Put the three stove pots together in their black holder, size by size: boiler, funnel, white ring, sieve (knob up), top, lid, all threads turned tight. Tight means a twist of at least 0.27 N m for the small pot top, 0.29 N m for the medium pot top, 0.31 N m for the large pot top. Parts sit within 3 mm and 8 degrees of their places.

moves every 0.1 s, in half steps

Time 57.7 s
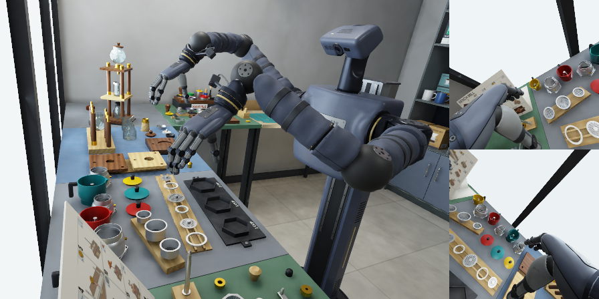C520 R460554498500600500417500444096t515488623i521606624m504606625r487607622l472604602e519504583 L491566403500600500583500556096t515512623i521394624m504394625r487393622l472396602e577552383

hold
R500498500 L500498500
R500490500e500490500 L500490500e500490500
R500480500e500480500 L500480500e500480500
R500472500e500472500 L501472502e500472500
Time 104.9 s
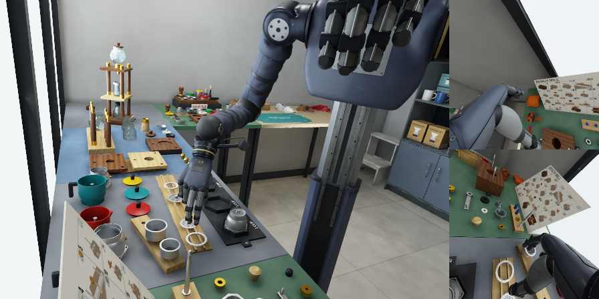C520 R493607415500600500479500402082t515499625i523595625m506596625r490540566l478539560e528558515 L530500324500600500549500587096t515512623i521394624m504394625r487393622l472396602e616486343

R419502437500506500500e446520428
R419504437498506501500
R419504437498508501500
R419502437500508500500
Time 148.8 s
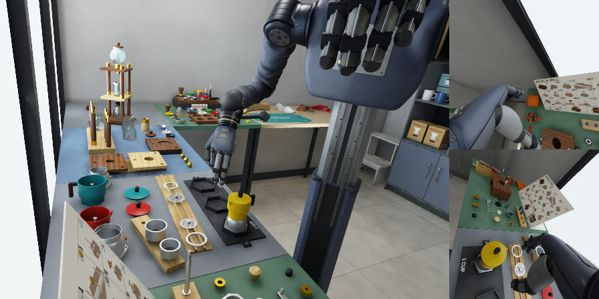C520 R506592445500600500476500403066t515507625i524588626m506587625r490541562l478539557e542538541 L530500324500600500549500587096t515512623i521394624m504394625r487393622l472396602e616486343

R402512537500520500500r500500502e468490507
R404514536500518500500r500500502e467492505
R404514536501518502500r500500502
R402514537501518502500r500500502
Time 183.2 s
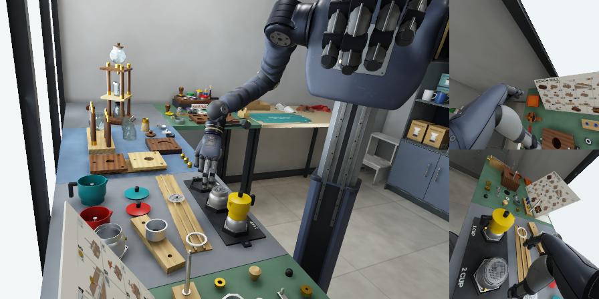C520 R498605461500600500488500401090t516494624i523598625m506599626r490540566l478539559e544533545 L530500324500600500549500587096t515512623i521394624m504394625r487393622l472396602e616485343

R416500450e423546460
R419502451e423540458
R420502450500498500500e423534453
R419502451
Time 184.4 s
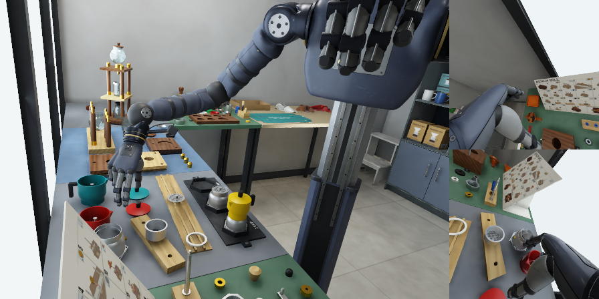C520 R444607429500600500489500401090t516494624i523598625m506599626r490540566l478539559e497546510 L530500324500600500549500587096t515512623i521394624m504394625r487393622l472396602e616485343

R422506452
R425510454500498500500
R442516464
R462522475
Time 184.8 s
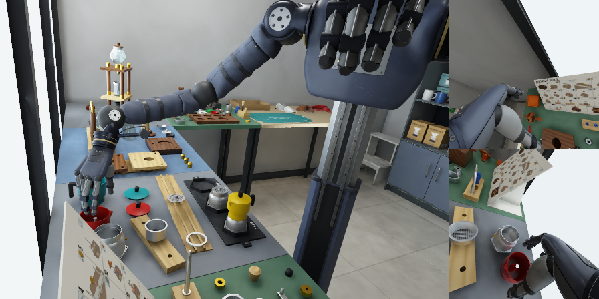C520 R430608420501600500490500401090t515494624i523598625m506599626r490540566l478539559e488545492 L530500324500600500549500587096t515512623i521394624m504394625r487393622l472396602e616485343

R479518487
hold
hold
R503500501
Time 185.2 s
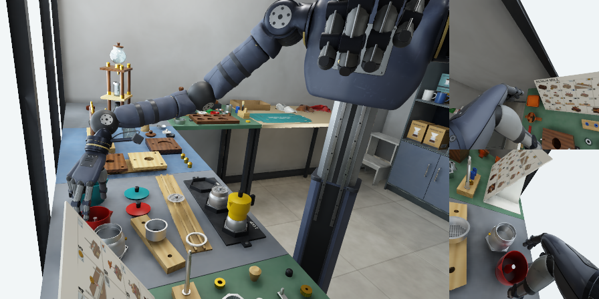C520 R426611418501600500490500401090t515494624i523598625m506599626r490540566l478539559e486545488 L530500324500600500549500587096t515512623i521394624m504394625r487393622l472396602e616485343

hold
R501514502
R502532503
R503540501
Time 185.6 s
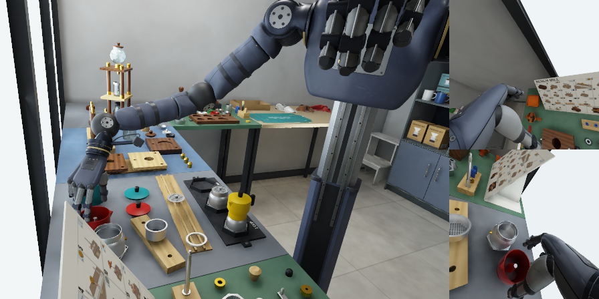C520 R426615418501600500490500401090t515494624i523598625m506599626r490540566l478539559e487546486 L530500324500600500549500587096t515512623i521394624m504394625r487393622l472396602e616485343

R502536499
R500524500
hold
hold
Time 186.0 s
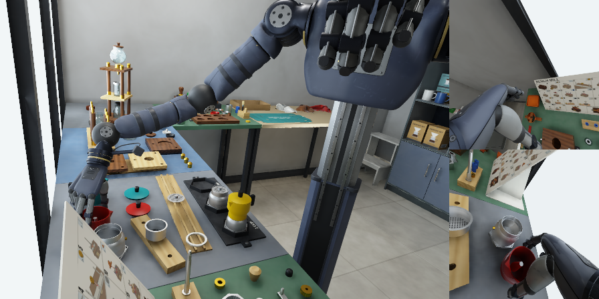C520 R426620418501600500490500401090t515494624i523598625m506599626r490540566l478539559e487546483 L530500324500600500549500587096t515512623i521394624m504394625r487393622l472396602e616485343

hold
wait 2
Rt500507500i500494500m500495500
Rt500513500i500488500m500489500
Rt499512500i500489500m500489500
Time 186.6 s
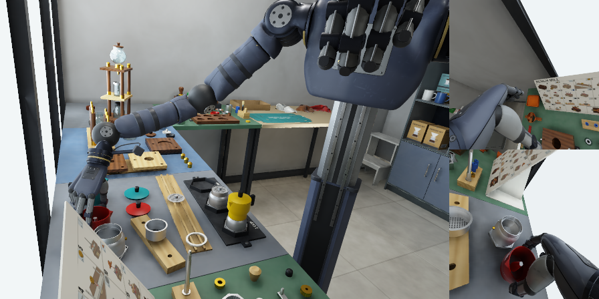C520 R426620418500600500490500401073t516503624i523590625m506592626r490540566l478539559e487546483 L530500324500600500549500587096t515512623i521394624m504394625r487393622l472396602e616485343

Rt499512500i500489500m500488500
Rt500503500i500499500m500500499
Rt501519500i500492500m500494499r500500499l501500499
Rt503535496i499485500m500487498r500500497l501500497
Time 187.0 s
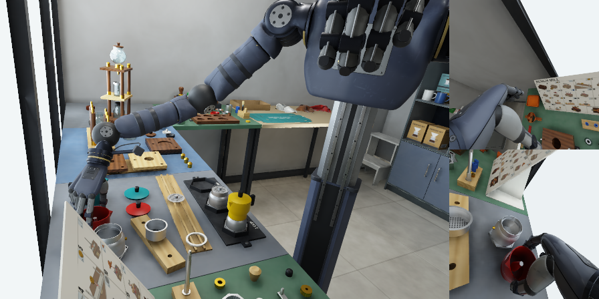C520 R426620418500600500490500401069t515505624i524589625m506589625r490540565l479539559e487546483 L530500324500600500549500587096t515512623i521394624m504394625r487393622l472396602e616485343

Rt503543492i498479499m499481497
R504490502498496501500t503541492r500500497
R512466507498488501500t503541491i498477498m500479496r500500497l500500498
R526448517501472502500l500500498
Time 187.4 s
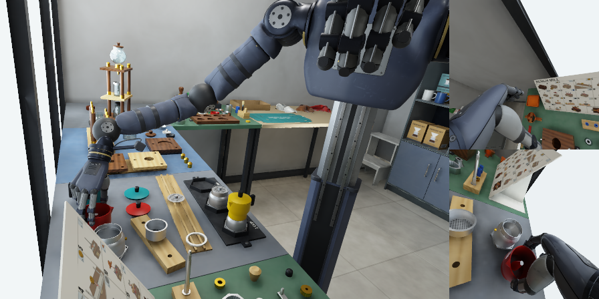C520 R427617418500600500494500400067t516507625i523589626m506589625r490540562l479539556e488546486 L530500324500600500549500587096t515512623i521394624m504394625r487393622l472396602e616485343

R553448532500442500500r500500497l501501498
R576460545500418500500r500500497l501501498
R588472552500406500500
R591480552502402499500r500501498l500500498
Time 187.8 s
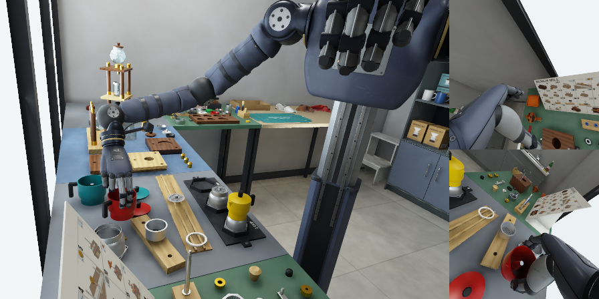C520 R444608429499600500554501416066t516507625i524589626m506589625r491540558l479540553e486543496 L530500324500600500549500587096t515512623i521394624m504394625r487393622l472396602e616485343

R591482552501400497500
R591484552501400497500
R592484554502402499500r499501499l500501499
R592484554502402499500
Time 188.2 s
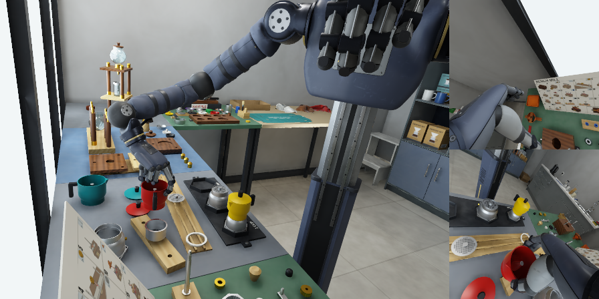C520 R461605438499600500594501466066t516507625i524589626m506589625r490541557l479540552e485539502 L530500324500600500549500587096t515512623i521394624m504394625r487393622l472396602e616485343

R590484555501400497500
R590482555501400497500r500501499l500501499
R592482554502402499500e480462523
R591484552502402499500e468450517
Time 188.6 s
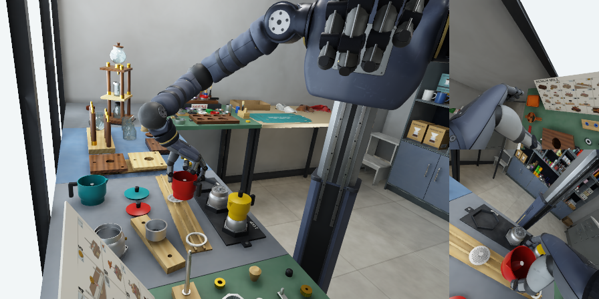C520 R483600452498600500589501546066t516507625i524589626m506589625r490542556l478542551e482533508 L530500324500600500549500587096t515512623i521394624m504394625r487393622l472396602e616485343

R590484555502402499500e472458509
R589486553502402499500e478468500
R588488552501404497500e482478491
R580494547501414497500e487490485
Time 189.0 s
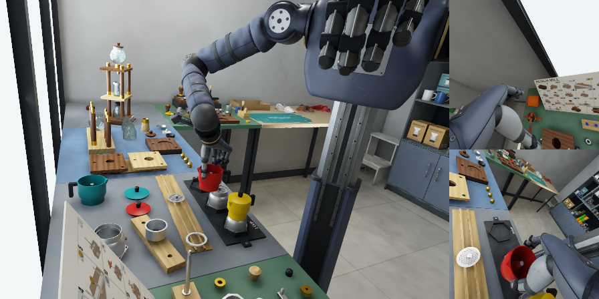C520 R502598463499600499535501594066t516507625i524589626m506589625r490542556l478542551e477525509 L530500324500600500549500587096t515512623i521394624m504394625r487393622l472396602e616485343

R562506535502434499500e494504480
R540514524502456499500e502512484
R519510511502480499500e503510493
hold
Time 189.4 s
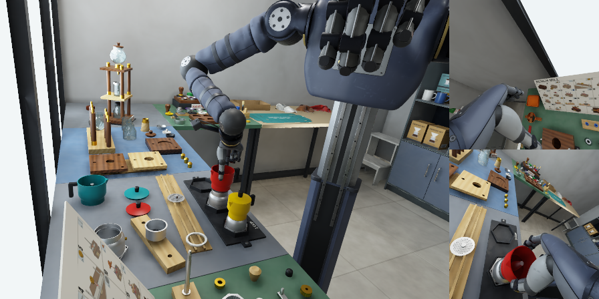C520 R509600467500600500508500600066t516507625i524589626m506589625r490542556l478542551e477527506 L530500324500600500549500587096t515512623i521394624m504394625r487393622l472396602e616485343

hold
R500500500
R498504501
R499508503
